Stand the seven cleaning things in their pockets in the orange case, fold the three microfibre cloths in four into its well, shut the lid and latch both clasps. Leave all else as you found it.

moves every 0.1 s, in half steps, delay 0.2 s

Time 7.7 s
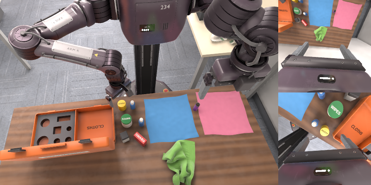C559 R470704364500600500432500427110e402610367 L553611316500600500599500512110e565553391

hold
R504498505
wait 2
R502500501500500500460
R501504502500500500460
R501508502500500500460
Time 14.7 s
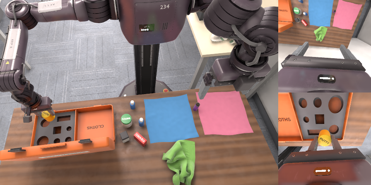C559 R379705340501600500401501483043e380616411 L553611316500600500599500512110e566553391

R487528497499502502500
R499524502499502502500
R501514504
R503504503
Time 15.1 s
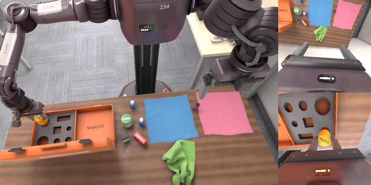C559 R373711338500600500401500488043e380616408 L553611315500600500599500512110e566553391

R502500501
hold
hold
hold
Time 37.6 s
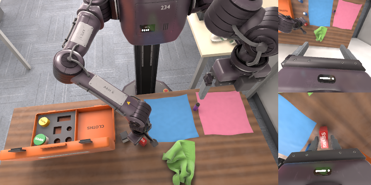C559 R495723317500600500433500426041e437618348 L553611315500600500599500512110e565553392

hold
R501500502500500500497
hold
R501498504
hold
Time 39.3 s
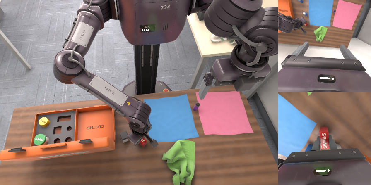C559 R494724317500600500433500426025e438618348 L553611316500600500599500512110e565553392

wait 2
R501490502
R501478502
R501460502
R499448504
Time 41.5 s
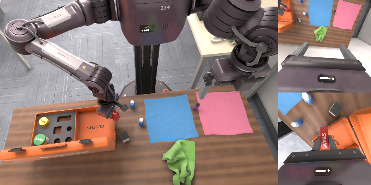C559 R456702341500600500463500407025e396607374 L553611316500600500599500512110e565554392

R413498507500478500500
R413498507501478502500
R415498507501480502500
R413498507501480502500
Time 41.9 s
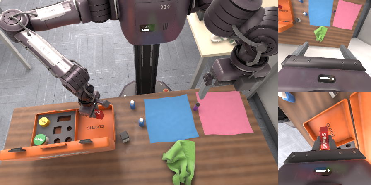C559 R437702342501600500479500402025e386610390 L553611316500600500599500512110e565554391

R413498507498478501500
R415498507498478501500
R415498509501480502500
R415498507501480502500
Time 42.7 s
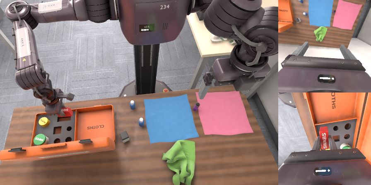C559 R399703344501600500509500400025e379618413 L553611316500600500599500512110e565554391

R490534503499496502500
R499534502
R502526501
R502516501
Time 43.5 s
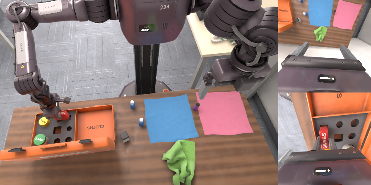C559 R395713345500600500513500401025e379618412 L553611316500600500599500512110e565554391

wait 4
R502500501
R504504501
R504508501
R502508501
R502508501
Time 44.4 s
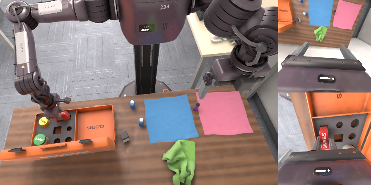C559 R396714344500600500513500401025e380618411 L553611316500600500599500512110e565554391

R503508503
R501508504
R501508502
R502508501
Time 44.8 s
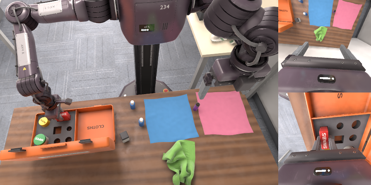C559 R396717344500600500513500401025e380618410 L553611316500600500599500512110e565554391

R502508501
R501508502
R501508502
R503508503
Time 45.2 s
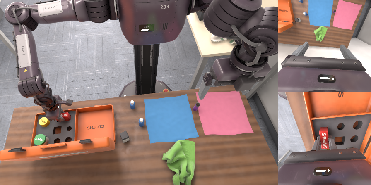C559 R396719344500600500513500401025e380617409 L553611316500600500599500512110e565554391

R503508503
R501508502
R501508502
R502508501
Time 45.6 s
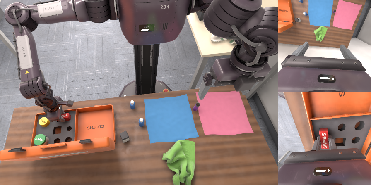C559 R396721344500600500513500401025e380617408 L553611316500600500599500512110e565554391

R501498502
R501496502
hold
hold
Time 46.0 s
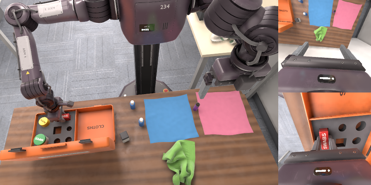C559 R396722344500600500513500401025e380617408 L553611316500600500599500512110e565554391

hold
hold
R502496501500500500509
hold
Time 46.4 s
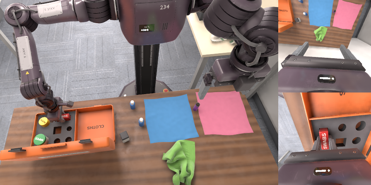C559 R396722344500600500513500401025e380617408 L553611316500600500599500512110e566554391

R501498502
hold
hold
hold
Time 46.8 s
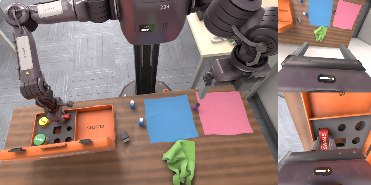C559 R396722344500600500513500401029e380617408 L553611315500600500599500512110e565554391

hold
hold
R502490501
R502480501
R501468504
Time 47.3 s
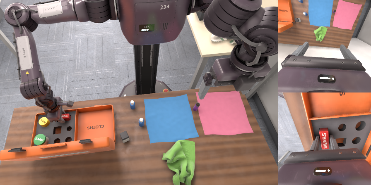C559 R396722344500600500513500401034e380617408 L553611316500600500599500512110e565554391

R501456504
R503448503
R502448501
R511452501500504500500
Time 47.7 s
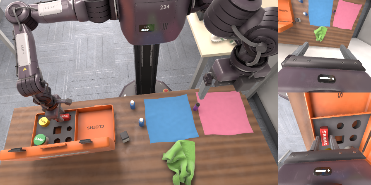C559 R396714344500600500513500401034e379618412 L553611316500600500599500512110e565554391

R525460501500508500500
R548474499500514500500
R570486497500522500503
R582494498502526499500
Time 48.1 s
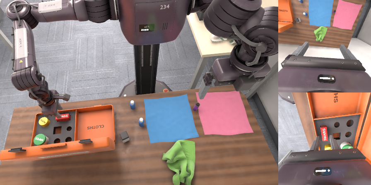C559 R399704344500600499508499400034e379617412 L553611316500600500599500512110e565554391

R588498496502528499500
R588498496500528500500
R589498498499530498504
R589498498499530498500
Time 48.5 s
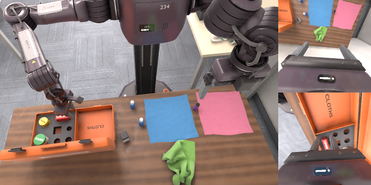C559 R418703343500600500488500401035e381615402 L553611315500600500599500512110e565554391

R589498498500528500500
R588498496500528500500
R590498496500530500503
R588498496500530500500e540488429
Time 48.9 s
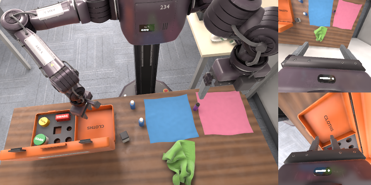C559 R437703342500600500466500406038e387613388 L553611316500600500599500512110e565554391

R588498496499528498500e545488431
R589496498499528498500e556490431
R589498498500530500500e565482428
R588498496500530500500e569484433
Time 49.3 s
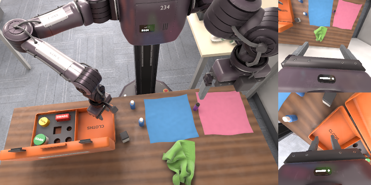C559 R457703341500600500446500416041e397611372 L553611315500600500599500512110e565554391

R588498496500528500503e569496442
R589498498499528498500e572500447 Le490506494
R586498497499530498505e578486452
R582500498500528500500e580488457
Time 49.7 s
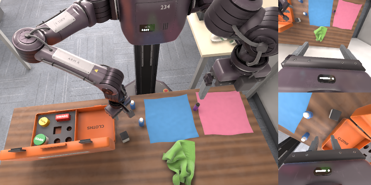C559 R477703340500600500429500429041e413609358 L553611315500600500599500512110e565554391

R574506498500524500500e571504466
R554516500500516500500
R529526500500510500500
R511534501
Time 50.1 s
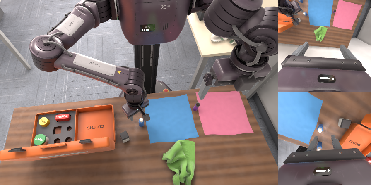C559 R494705339500600500417500445046e428608351 L553611316500600500599500512110e565554392

R501542502
R501542502
R501540502
R501540502
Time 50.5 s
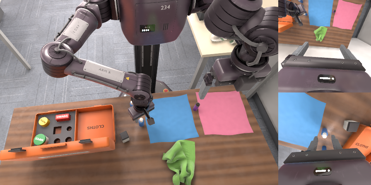C559 R496713339500600501415500448046e431614349 L553611316500600500599500512110e565554392

R501538502
R501528502
R501516502e506504498
R501506502
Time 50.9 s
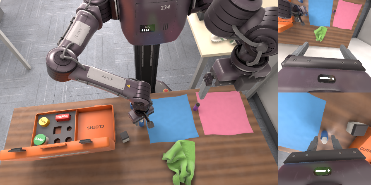C559 R496722339500600501415500447046e432618349 L553611316500600500599500512110e565554392

hold
hold
hold
hold
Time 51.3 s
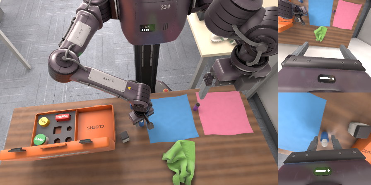C559 R496724339500600500415500447046e433618349 L553611316500600500599500512110e566553392

hold
R499498502
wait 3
R501500502498500501497
hold
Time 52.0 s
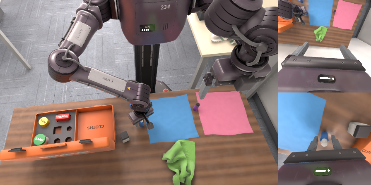C559 R496723339500600500415500447046e433618349 L553611316500600500599500512110e566553391

hold
hold
hold
R501498502500500500497
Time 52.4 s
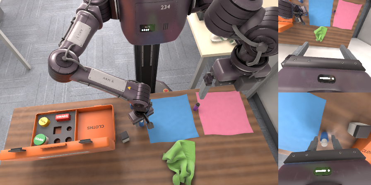C559 R496724339500600500415500447043e433618349 L553611316500600500599500512110e566553391

hold
R501498502500500500497
hold
R501498502500500500497
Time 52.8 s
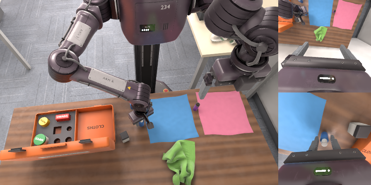C559 R496724339500600500415500447037e433618349 L553611316500600500599500512110e566553391

hold
R501498502500500500497
hold
R501498502500500500497
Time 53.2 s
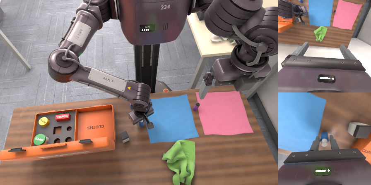C559 R496723339500600500415500447031e433618349 L553611316500600500599500512110e566553391

hold
R499500502500500500497
hold
R501500502500500500497
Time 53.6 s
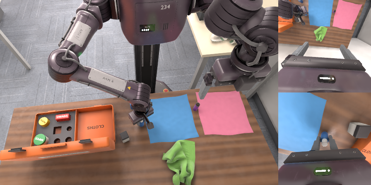C559 R496723339500600500415500447027e433618349 L553611316500600500599500512110e566553391

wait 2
R501490502
R501478502
R501462502
R499450502
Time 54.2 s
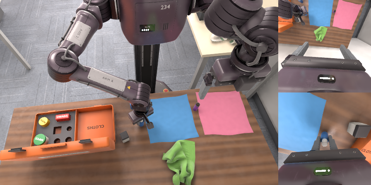C559 R496721339500600500415500447027e432617349 L553611315500600500599500512110e566553391

R501442502
R499440502e495464504
R494442502
R483450498500502500500
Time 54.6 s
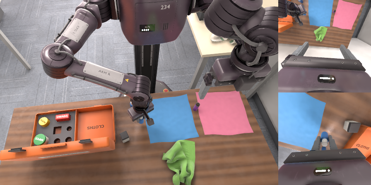C559 R496709339500600500415500447027e430610350 L553611316500600500599500512110e566553392

R463464494500506500500
R441480489500508500500e453480523
R425492483500508500500e448476529
R419498483500510500500e445484534
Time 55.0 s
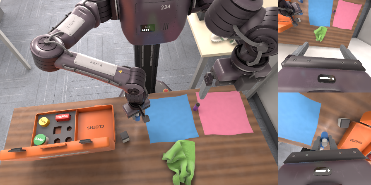C559 R488701337500600500413500451027e421605354 L553611316500600500599500512110e566553391

R417498484500510500500e440494539
R416498482500510500500
R414498482501510502500
R416498482499510502500
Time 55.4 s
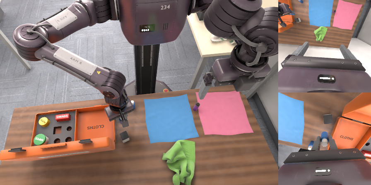C559 R469701332501600500410501457027e408603363 L553611316500600500599500512110e565554392

R416500482498510501500
R417500484500512500500e466504536
R417498484501512502500e472502533
R418496481501510502500e472510533
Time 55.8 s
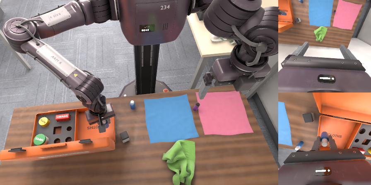C559 R450701328501600500406501465027e397605373 L553611316500600500599500512110e565554392

R417498484500510500500
R417500484498510501500
R416498482499510502500
R418496481501510502500
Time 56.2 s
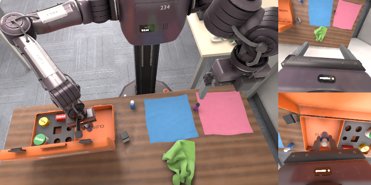C559 R431701324501600500404501473027e391608381 L553611315500600500599500512110e565554391

R418498481500510500500
R417498484500510500500
R419498483500510500500e499496502
R419498483499512502500
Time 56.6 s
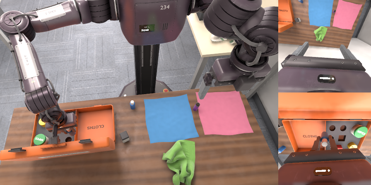C559 R411701319501600500402501480027e388609385 L553611315500600500599500512110e565554392

R427502485499510502500
R441510489500506500500
R465522493500504500500
R485532498
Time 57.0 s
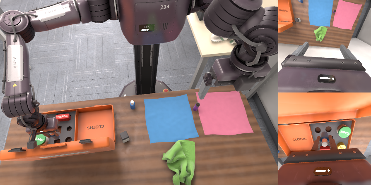C559 R395703315501600500401501487027e388609385 L553611316500600500599500512110e566553391

R496536501499502502500
R501534502
R502524501
R501514502
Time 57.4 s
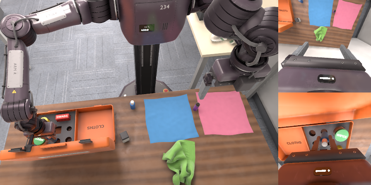C559 R393711314500600500401500489027e389611383 L553611315500600500599500512110e566553391

R501506504
hold
hold
hold
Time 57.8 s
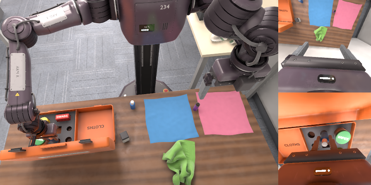C559 R393713314500600500401500489027e390612382 L553611316500600500599500512110e566553391

hold
hold
R503496503
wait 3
R502500501
R504504501500498500500
R507506502
R505508503
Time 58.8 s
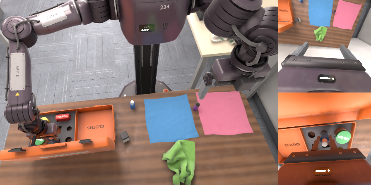C559 R393713314500600500401500488027e390612382 L553611316500600500599500512110e566553391

R503508503
R501508504
R501508502
R502508501
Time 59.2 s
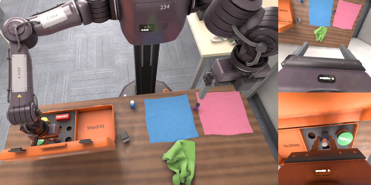C559 R394716314500600500401500488027e390613381 L553611315500600500599500512110e566553391

R502508501
R503508503
R501508504
R501508502
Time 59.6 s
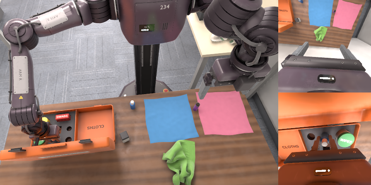C559 R393718314500600500401500488027e391614381 L553611315500600500599500512110e566553391

R502506501
R503506503
R501508504
R501508502
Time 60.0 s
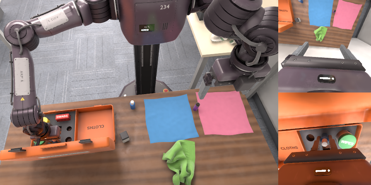C559 R394720314500600500401500488027e391615380 L553611315500600500599500512110e566553391

R501498502
hold
hold
hold
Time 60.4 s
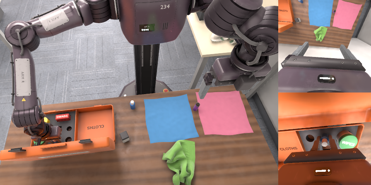C559 R393721314500600500401500488027e391615380 L553611316500600500599500512110e566553391

hold
hold
R503498503500500500507
hold
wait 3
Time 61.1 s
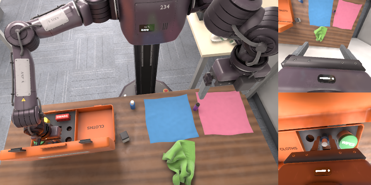C559 R394721314500600500401500488027e391615380 L553611316500600500599500512110e566553391

hold
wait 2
R501488502
R501478502
R503466503
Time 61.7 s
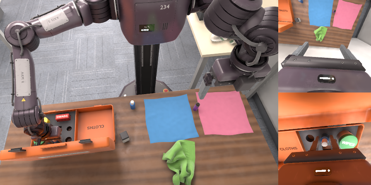C559 R394721314500600500401500488034e391615380 L553611315500600500599500512110e566553391

R503456503
R501446502
R503446503
R513454509500498500500
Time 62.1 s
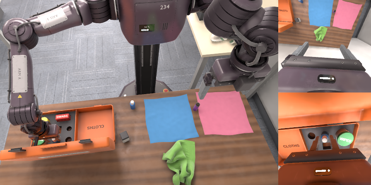C559 R394713314500600500401500488034e389612383 L553611316500600500599500512110e566553391

R525462516500496500500
R545474527500492500500
R566486536500488500503
R576494541500486500500
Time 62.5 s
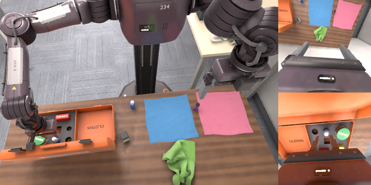C559 R397704316500600500401500486034e387611387 L553611315500600500599500512110e566553391

R579498545502484499500e501496502
R579500545502484499500e501494498
R578498543500486500500
R579498545500486500500
